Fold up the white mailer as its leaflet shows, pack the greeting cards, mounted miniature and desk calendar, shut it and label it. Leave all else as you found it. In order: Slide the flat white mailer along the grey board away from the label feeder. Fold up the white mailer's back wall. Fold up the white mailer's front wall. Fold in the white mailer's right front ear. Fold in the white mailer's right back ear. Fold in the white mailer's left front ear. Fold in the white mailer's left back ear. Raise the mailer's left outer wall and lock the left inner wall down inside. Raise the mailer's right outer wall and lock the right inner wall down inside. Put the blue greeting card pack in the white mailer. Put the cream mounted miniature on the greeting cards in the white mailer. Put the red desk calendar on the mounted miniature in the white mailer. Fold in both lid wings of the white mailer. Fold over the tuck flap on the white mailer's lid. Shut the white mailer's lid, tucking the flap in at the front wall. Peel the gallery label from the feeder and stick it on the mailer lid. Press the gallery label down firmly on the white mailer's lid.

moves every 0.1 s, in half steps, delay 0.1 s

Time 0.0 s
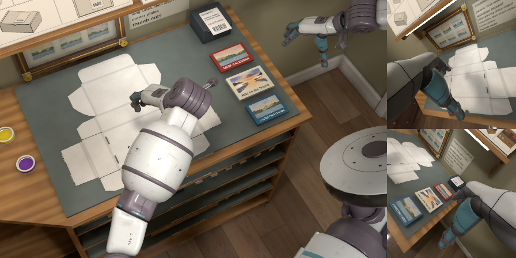C559 R596810513500600500421500561119t521486652i530630654m506630655e725726470 L483803444500600500579500439119t522514652i530370654m506370654e465784324

hold
R500496500 L500496500e500504504
R500488500e508506509 L500486500e500516512
R502474499e514506515 L502474499e501516516
R502462499e515498516 L502462499e503508517
R500450500e513484513 L500450500501500502500e506494517
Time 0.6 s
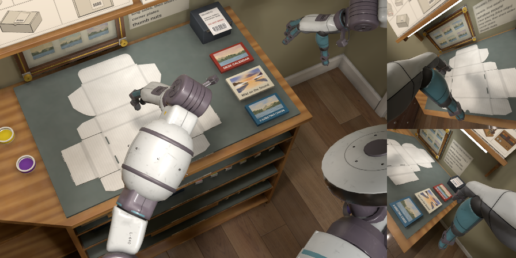C559 R596807513500600500421500561119t521486652i530630654m506630655e727727471 L483799444500600500579500439119t522514652i530370654m506370654e465786326

R500444500e512482511 L500442500e507490522
R500448500e509482511 L500448500e506484517
R500454500500500500500e508478509 L500456500e507480515
R500458500e505476508 L500460500e506478510
R500460500e505476508 L500458500e506476510
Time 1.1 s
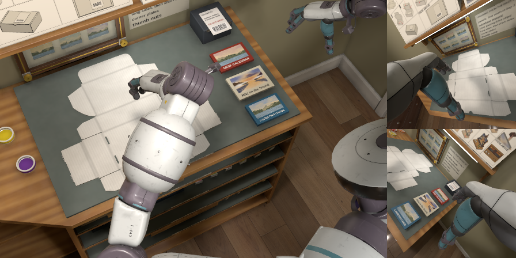C559 R596794513499600500421499561119t521486652i530630654m506630655e729723474 L484786444500600501579501439119t522514652i530370654m506370654e466783330

R500462500e505476508 L500460500e507476507
R500460500e505476508 L500458500e505474508
R500460500e505476508 L500460500e507474507
R500458500e505474508 L500458500e508472509
R498456501501500502500e504472510 L500458500e508472509
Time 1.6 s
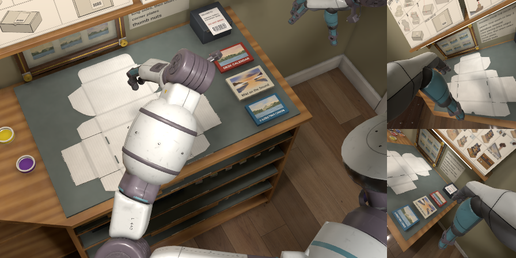C559 R596783513499600500421500561119t521486652i530630654m506630655e731717476 L484775444500600501579501439119t522514652i530370654m506370654e468777332

R498452501e504472510 L500452500e508470509
R500452500e504472510 L500452500e508470509
R500456500e502474511 L500456500e510472508
R500458500e503476512 L500460500e510474508
R500460500e502478515 L500460500e513476509
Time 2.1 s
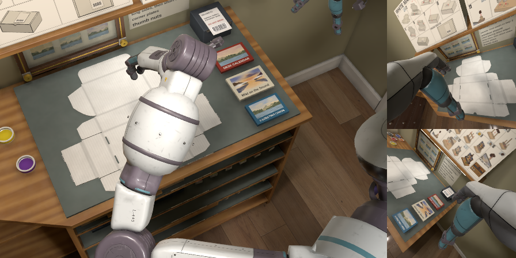C559 R596771513499600500421499561119t521486652i530630654m506630655e732709478 L484763444500600501579501439119t522514652i530370654m506370654e470770334

R500464500e501478516 L498466501e514478508
R498476501499500498500e500484519 L498478501e513488506
Re496498517 Le511506510
R498502501 L499504503
hold
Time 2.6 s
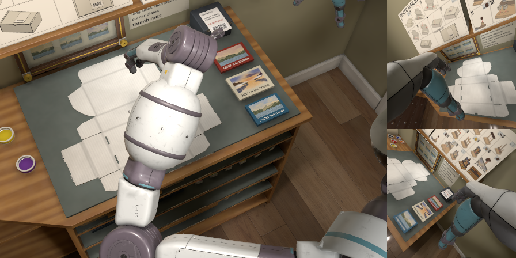C559 R596765513499600500421500561119t521486652i530630654m506630655e732705482 L483758444500600501579501439119t522514652i530370654m506370654e473766336

L500496500498500501500
L501494497
L501496497500500500500
B500501499
B500503497
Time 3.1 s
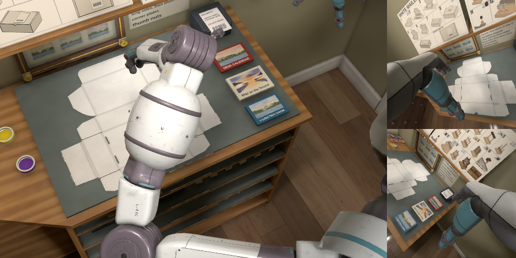C559 R596765513499600500421500561119t521486652i530630654m506630655e732706483 L483758444500600500579500439119t522514652i530370654m506370654e473767336

B501507495
B501512492
B501516489
B502520485
B502523483
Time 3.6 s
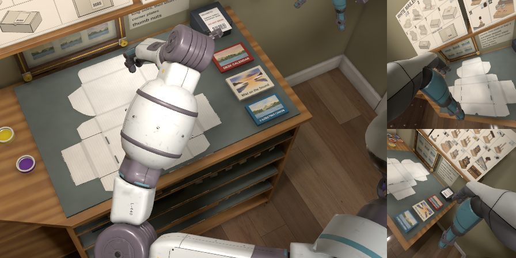C559 R597765510499600500422500563119t521486652i530630654m506630655e732706477 L482758444500600500577500437119t522514652i530370654m506370654e470767337

B503527480
B503529479
B503532476
B503535475
B504537473
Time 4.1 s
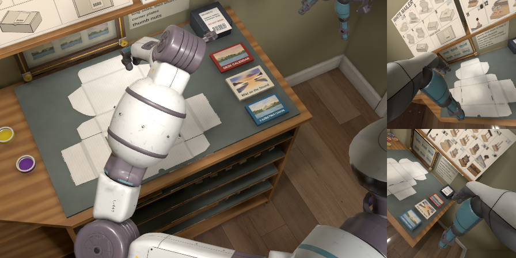C559 R599765502499600500427500569119t521486652i530630654m506630655e731706460 L480758445500600500572500431119t522514652i530370654m506370654e460767339

B504538472
B504539470
B504541470
B504541470
B504541470
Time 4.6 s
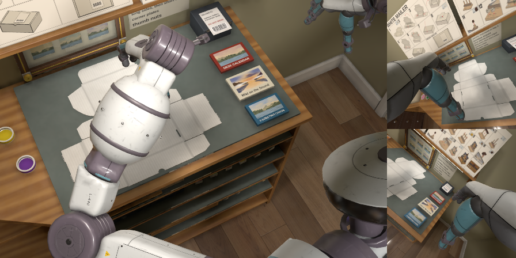C559 R600765490499600500436499577119t521486652i530630654m506630655e727706431 L476758447500600500564500423119t522514652i530370654m506370654e443767343

B504541470
B504540471
B504538472
B504537473
B504535474
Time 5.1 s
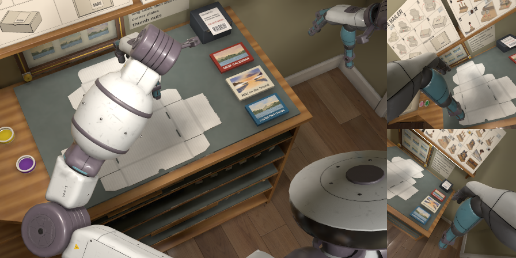C559 R600765478499600500444499583119t521486652i530630654m506630655e720706407 L472758448500600500556500417119t522514652i530370654m506370654e429767349

B504533476
B503530478
B502527480
B502523482
B502520485
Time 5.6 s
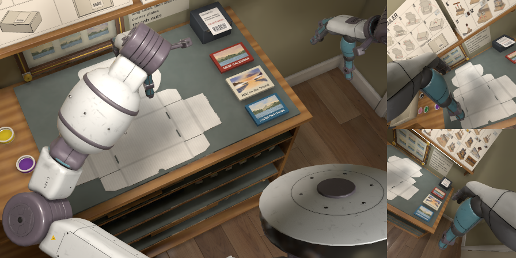C559 R600765470499600500450499587119t521486652i530630654m506630655e714706390 L469758450500600500549500413119t522514652i530370654m506370654e419767354

B501516488
B501512491
B501508494
hold
hold
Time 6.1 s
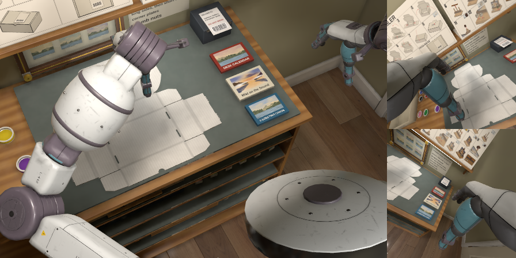C559 R599765467499600500453499588119t521486652i530630654m506630655e711706383 L468758450500600500547500412119t522514652i530370654m506370654e415767357

hold
hold
hold
hold
R477516505498496501500 L482520497500506500500e481492470
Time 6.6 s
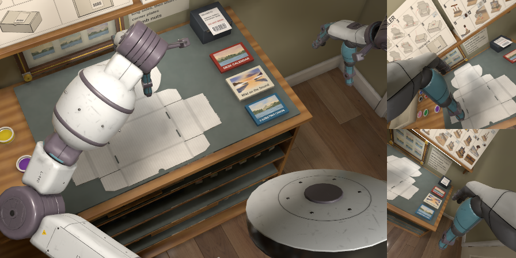C559 R600765467499600500453500588119t521486652i530630654m506630655e711706384 L469758451500600500547500412119t522514652i530370654m506370654e416767357

R455532512498490501500e490540559 L466542495497512499500e463486441
R444542516498488501500e484552572 L455554493496514498500e455482425
R445540518498488501500e474512557 L454554494496514498500e463496434
R447536517498490504500e464462540 L455550493497514499500e474512443
R446534513499488503500e458452538 L459550491497514499500
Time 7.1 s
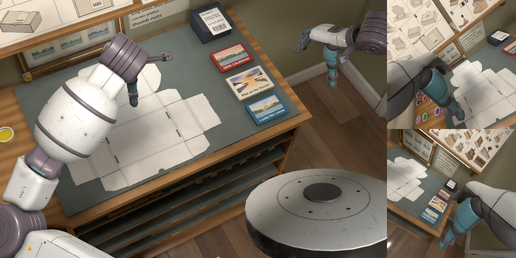C559 R587774471498600498445501584119t521486652i530630654m506630655e706709397 L459770449499600497537498407119t522514652i530370654m506370654e407765342

R445536514499488503500e457464544 L458552489498514497500
R442544518498488504500e453472549 L454556491498516497500
R437548521498488504500 L448562493496516498500
R430550521498484504500 L444568493496518500500e491540452
R421554521498482504500 L437574490496520500500e491540449
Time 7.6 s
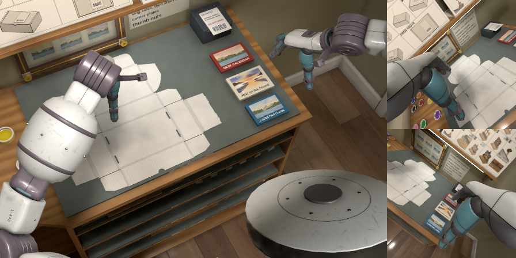C559 R572785475497600496436501577119t521486652i530630654m506630655e692699411 L447784447500600494523494403119t522514652i530370654m506370654e403773330

R415560523499482506500 L435580487496522498500
R413562524499482506500 L430582487496522498500
R412562525496482505500 L430582487496522498500
R412562525496482505500 L431582489494522499500
R413564527497482507500 L430584490494522499500
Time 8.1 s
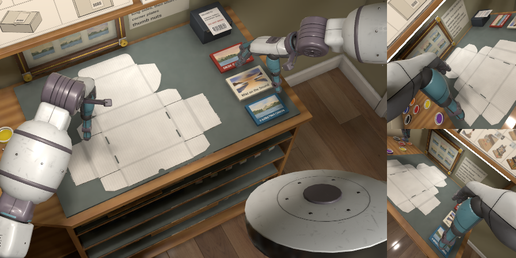C559 R550801481495600492424502565119t521486652i530630654m506630655e668696429 L429805443499599489503489401119t522514652i530370654m506370654e402781317

R413564527499482506500 L431584489494524499500
R412564525499482506500 L430584487496524500500
R412562525496480505500 L430582487496522500500e501514478
R412562525496480505500 L447562491497516499500e501508487
R413562527499482506500 L476530496
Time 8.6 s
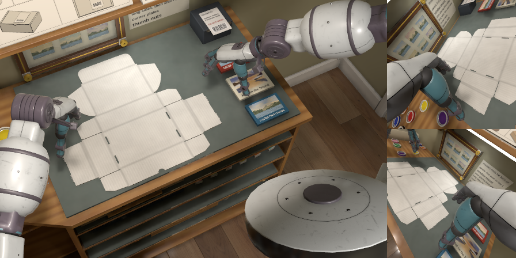C559 R528817487494599487414501552119t521486652i530630654m506630655e647707446 L412826440498599485484485403119t522514652i530370654m506370654e402785312

R413562527499482506500
R413564524497482507500
R435548520499486506500
R466522510 L500500500
R490500504
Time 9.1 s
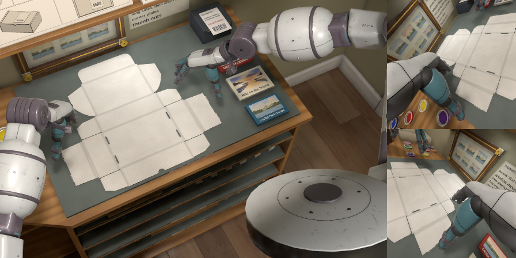C559 R510830492493598484409500540119t521486652i530630654m506630654e634724455 L412827440497599485483485403119t522514652i530370654m506370654e402786311

hold
hold
hold
R499502503 L499502503
R500502504 L499502503
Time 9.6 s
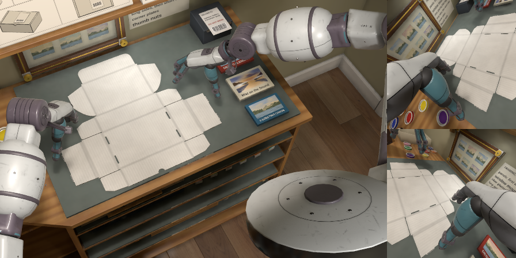C559 R510830492492599485409498541119t521486652i530630654m506630655e633725455 L412827440497599485483485403119t522514652i530370654m506370654e402786311

hold
hold
hold
hold
Lt500493501i501491496m500510500
Lt497489501i503493497m500517501
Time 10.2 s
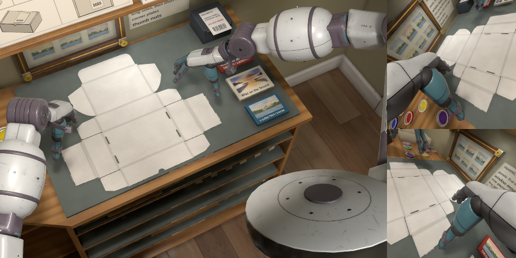C559 R510830492492599485409498541119t521486652i530630654m506630655e633725455 L412827440497599485483485403119t522513652i530370653m506370654e402786312

Lt497471504i504493497m499517501
Lt496470502i503493497m498515500
Lt500466499m500516498
Lt503467496i501493497m501516498
Lt505468493i501493497m502516497
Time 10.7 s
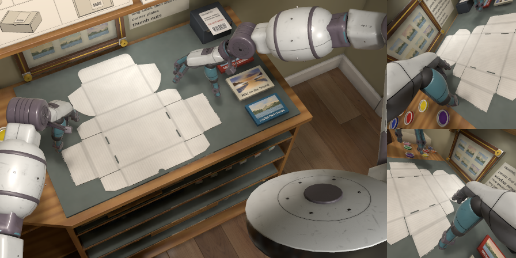C559 R510830492492599485409498541119t521486652i530630654m506630655e633725455 L412827440497599485483485403078t518478655i533365652m505394655e402786312

Lt506469490i501493497m501515496
Lt506471487i500493497m501515496
Lt506473484i500493496m500515494
Lt506475481i500494496m500514493
Lt506477479i501494496m500514493
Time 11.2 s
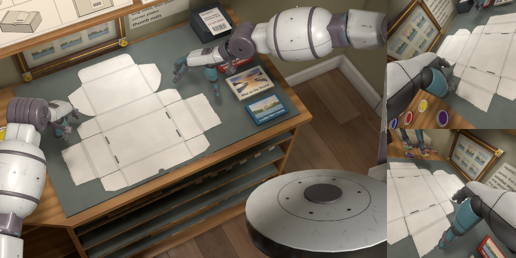C559 R510830492492599485409498541119t521486652i530630654m506630655e633725455 L412827440497599485483485403017t527426637i534354646m506422647e402786312

Lt506481480i501492494m500513492
Lt505485484i501490493m501512492
Lt503489488i501489492m501512491
Li501488491m500511491
Li501489491m500510490
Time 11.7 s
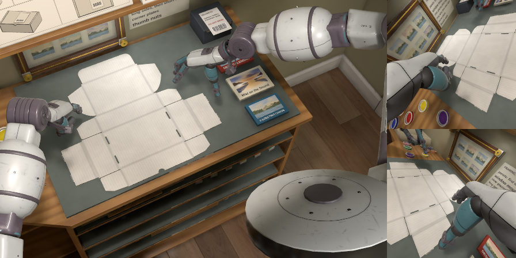C559 R510830492492599485409498541119t521486652i530630654m506630655e633725455 L412827440497599485483485403000t535400611i536340636m507443634e402786312

Lt501499498i501490491m501509490
Li501491491m500509489
Li501492491m500508489
Rt506503501i500503499m500501500 Lt501500499i501494493m500507489
Rt542529502i502516493m500510499 Lm500506488
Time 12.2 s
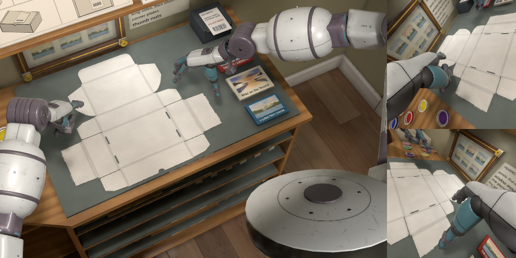C559 R510830492492599485409498541119t521486652i530630654m506630655e633725455 L412827440497599485483485403000t536398608i537325622m507457617e402786312

Rt570565487i505533481m500527494 Lm500506488
Rt565597462i507541470m500544483 Lm500504489
Rt519607443i505528477m501540480 Lm500502492
Rt484579453m501530479 Lm500500494
Rt474542475i501506493 Lm500499495
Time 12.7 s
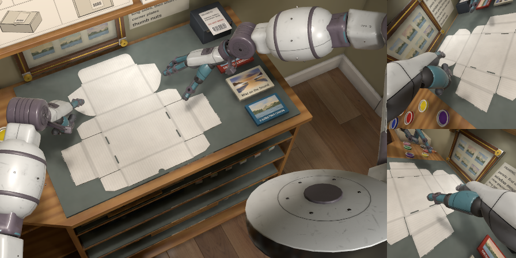C559 R510830492492599485409498541067t602584618i536669629m506674640e633725455 L412827440497599485483485403000t537398607i538323619m507464601e402786312

Rt481516491i501505494m500507492 Lm500498496
Rt490506497i501505494 Lm500498496
R498524501 L496518505m500498496
R497568502i501506493 L491552515m500498496
R498606504 L486582526m500498496
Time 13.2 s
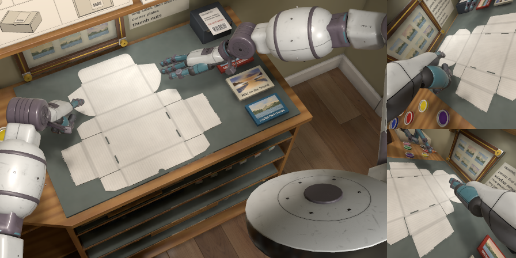C559 R510833492492599485409498541032t572628592i537672626m506689626e632728456 L412829441497599485483485403000t537398607i538323619m507461593e403787313

R495614508 L483594532m500497496
R497600507i500500499 L485586529m500497496
R498580501i500500499 L490580518m500497497
R500560500i500500499 L493566511m500497497e511520510
R502546499i501505494 L496554505m500497497
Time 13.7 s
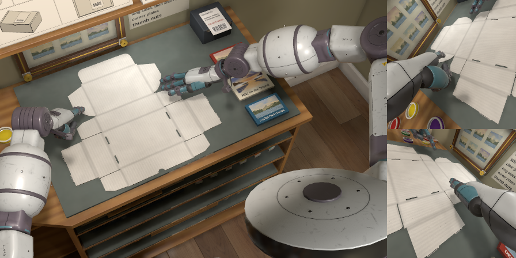C559 R509858493492598485409499541032t572628592i537672626m506689626e626742459 L409850447498599484483484403000t537398607i538323619m507456587e407796318

R500532500 L498542501m500497497
R500516500 L502536499m500497497
Ri500504494 L500524500m500497497
L499514503500502500500m500497497
Ri500504494m498498503
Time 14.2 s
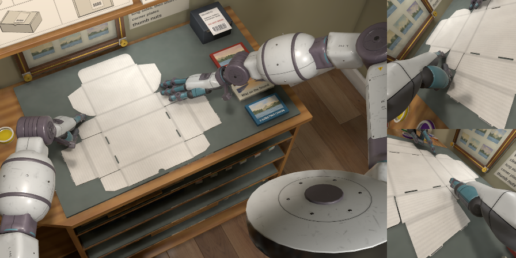C559 R509862493490599486409496541035t572628592i538675623m507692623e626745459 L408859447498599485483485403000t537398607i538323619m507452582e408798318

Ri500504494 L500502500
Ri500504494m498497504 Li500501501
R496504493i500500499m498496505 L506504501
R490504485497498495500m498495506 L518506503498502501500
R496502474496496493500i500500499 L526508493498504501500i500501502
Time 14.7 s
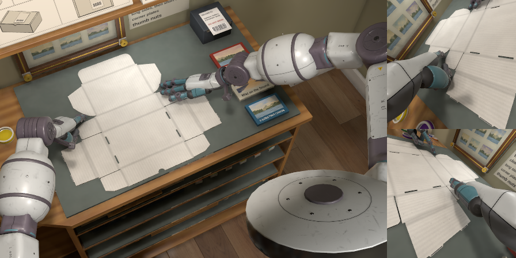C559 R509862493489599486409496541034t572628592i537674624m505691624e625744459 L409860448498599485482485403000t537398607i537323619m507450580e408799318

R513502468i501504494m501495506 L530506476498506501500i501502502
R529502463496496493500i501505493 L530504465497506499500i502503504
R536504460i501505493m502494507 L534502460i504505506
R538504459i500501498m502494507e507464496 L534502457i505507507
R536504460i500500499m502494507 L537504458i506504504
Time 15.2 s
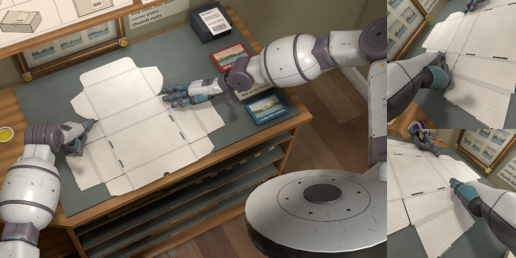C559 R513862485491598485408497539035t572628592i537675623m505692623e627737458 L417860441497599486479486403000t537398607i537322619m507450580e407799310

R534504460i500500499m502493508 L534506457i505502502
R534506460i501504494 L534506457i503502501e491490468
R527506468i501505493m502493508 L526504467i500502502
R516506480497498492500i501506492 L514504481i497503503
Ri500504494m501493508 Li495502503
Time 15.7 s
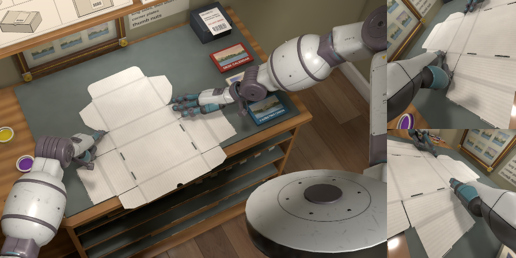C559 R521862477491598485408497539034t572628592i537674624m507691625e623725457 L424860432497599486479486403000t537398607i540322618m507450580e405798302

Ri500500499m500493508 Li494503504
Li495504505
R505496497i500499500m500493507 L494494499i496505506
R508480502i501505494m500492508 L487476499i499505506
R514466496498498497500i501506492 L476460499498504501500i502505505
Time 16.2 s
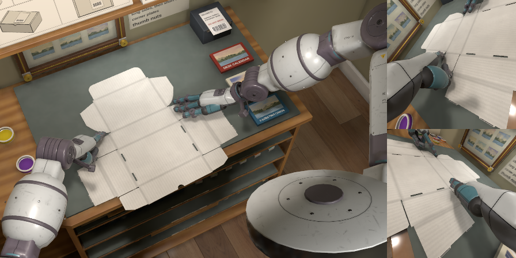C559 R521861477492599485408498538032t572628592i537671627m507689627e627726457 L424859431497599486478486403000t537398607i534324621m507450580e405797301

R516458480500498500500i501506493e535478487 L468450501500510500500i505500500
R513466461499498503500m499503497e477430486 L463460502500514500500i503497496e495488503
R509482451500498504500i500500499m499506494e435412487 L466478503501516497500i501496495e495488508
R509500451502498503500e439436489 L466498503501518497500
R511506453502496503500m500503497e474468493 L464500506503518498500i500498498
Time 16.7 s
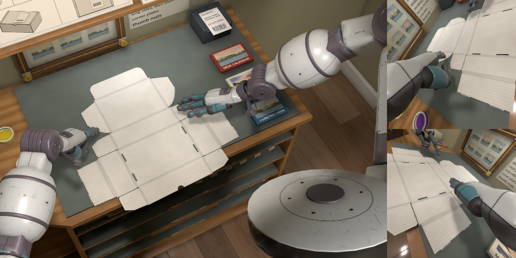C559 R525854471490598485407496537032t572628592i538675623m506687629e624714454 L418851431496599486470486406000t537398607i538325621m507450580e404794302

R516510443502496503500i500505494e495486496 L465500508503522498500
R522510420503496508500e501494497 L456498509505528497500
R523512402504494510500e512502500 L442498509505534497500
R524514395505494511500i500500499e528518503 L433500507505536497500
R521516395505494511500e545538507 L432502508505536497500
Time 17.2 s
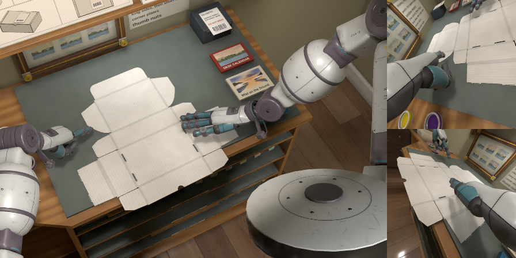C559 R529855454485598488406489534034t572628592i537675623m506690626e621709453 L406850434497600491449490415000t537398607i538323619m507450580e404793306

R522516396505494511500e562554508 L434500511505538497500
R525516397504492510500i501505493e573570506 L436500512505538497500
R525516397502494511500e556564507 L436502512505538497500
R525512397503494512500e530556507 L434500511505536497500
R522514396503494512500 L431500511504536500500
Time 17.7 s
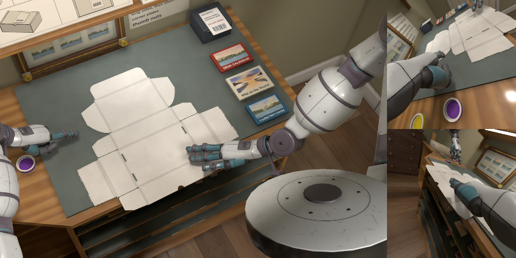C559 R534859427476597492406480528033t572628592i537673625m506690626e634722454 L390851436499600497423497436000t537398607i538323619m507450580e406793320

R518512413504494510500 L445502506504530500500
R511508453 L472502504
L491500501498506501500
hold
hold
